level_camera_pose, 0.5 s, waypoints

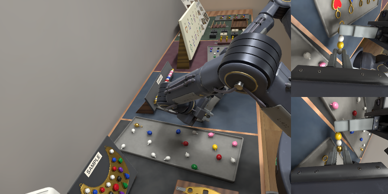R 132 547 743, -62 71 -34, -62 -71 -34, 15. L 155 546 684, 62 71 34, 62 -71 34, 13. Base. Camera 1440, -7 53 84, 99 14 0
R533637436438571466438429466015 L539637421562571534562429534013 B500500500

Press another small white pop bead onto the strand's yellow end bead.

R534637433438571466438429466000 L537636424562571534562429534000
